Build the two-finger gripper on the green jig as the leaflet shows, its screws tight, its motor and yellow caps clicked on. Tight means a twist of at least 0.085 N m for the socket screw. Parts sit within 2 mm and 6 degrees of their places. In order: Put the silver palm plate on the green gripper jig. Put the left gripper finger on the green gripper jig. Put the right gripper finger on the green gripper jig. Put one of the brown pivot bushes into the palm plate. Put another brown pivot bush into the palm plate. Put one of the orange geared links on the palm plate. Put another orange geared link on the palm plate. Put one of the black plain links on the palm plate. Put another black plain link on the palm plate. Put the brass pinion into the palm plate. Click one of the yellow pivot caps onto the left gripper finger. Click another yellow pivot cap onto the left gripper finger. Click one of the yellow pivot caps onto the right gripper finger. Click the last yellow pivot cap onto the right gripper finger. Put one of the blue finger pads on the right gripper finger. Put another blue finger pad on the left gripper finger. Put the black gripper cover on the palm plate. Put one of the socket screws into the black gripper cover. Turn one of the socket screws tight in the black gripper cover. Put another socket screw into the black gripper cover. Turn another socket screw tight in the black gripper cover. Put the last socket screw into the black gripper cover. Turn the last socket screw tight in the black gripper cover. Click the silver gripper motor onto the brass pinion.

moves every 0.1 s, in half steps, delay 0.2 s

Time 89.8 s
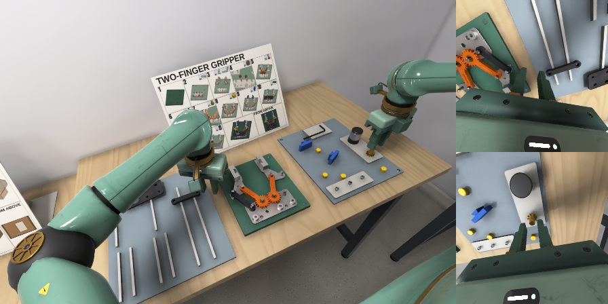C546 R597623369500600500592500539023e658554330 L473621335501600500405500531024e432570274

L443516508500582500500
L452514504501568502500
L470516501501544502500
L485520500501522502500
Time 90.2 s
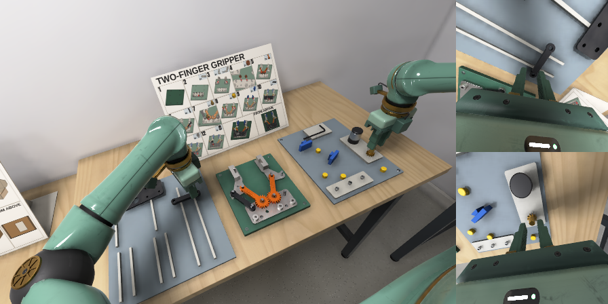C546 R597623369500600500592500539023e658555330 L459625337502600500444501583024e430577270

L496512502500510500500
L500504500
hold
hold
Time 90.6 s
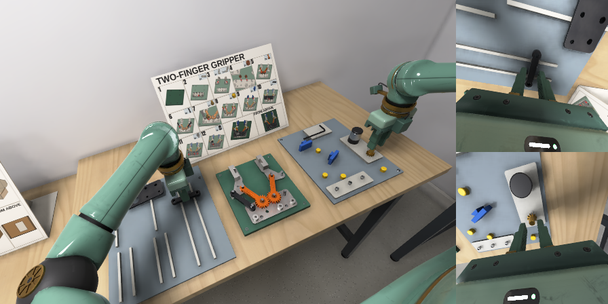C546 R597623369500600500592500539023e658555330 L455628337501600500464501593024e431580269

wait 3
L500508500
L500516500503500501500
L499518498
L499516498
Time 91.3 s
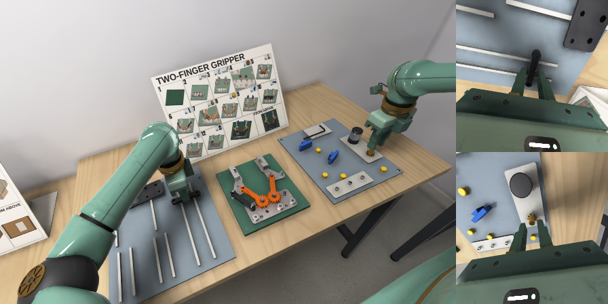C546 R597623369500600500592500539023e658554330 L455629337501600500464501593024e431580269

hold
hold
hold
L500498500500500500476
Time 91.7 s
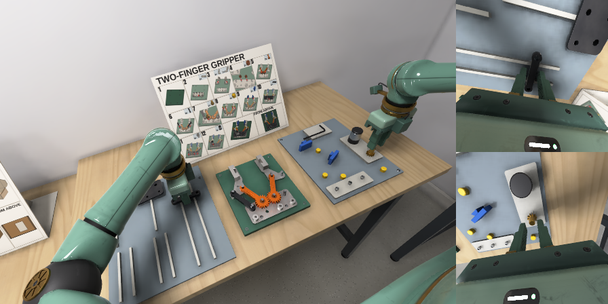C546 R597623369500600500592500539023e658554330 L455632337501600501464500593024e431582268

hold
hold
hold
L501494497
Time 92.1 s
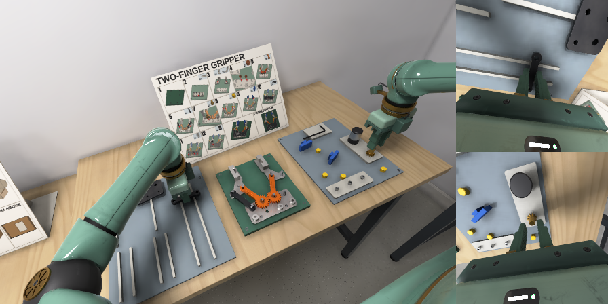C546 R597623369500600500592500539023e658554330 L455632337501600501464500593013e431582269

L501486497
L499480498
L500482500
L500486500
hold
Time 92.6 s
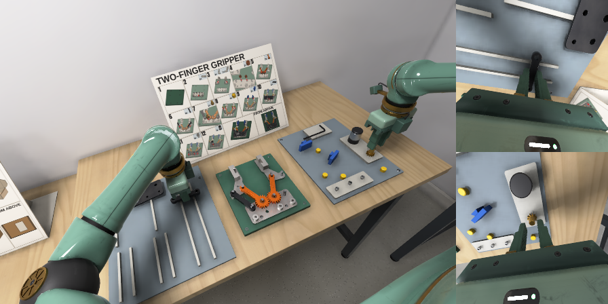C546 R597623369500600500592500539023e658554330 L455630337501600501464500593013e431581269

hold
hold
L504486498500498500500
L515476500500494500500
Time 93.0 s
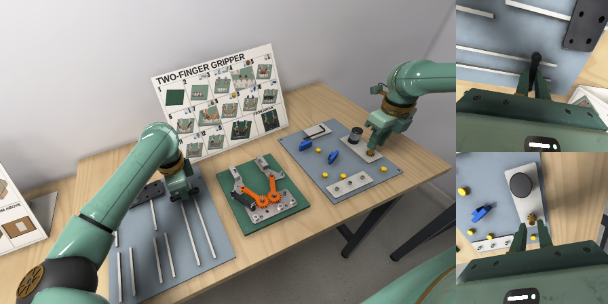C546 R597623369500600500592500539023e658554330 L455628337501600501464500593013e430580269

L542478502500480500500
L571486506500468500500
L597492510500456500500
L612496511500448500500e540490551
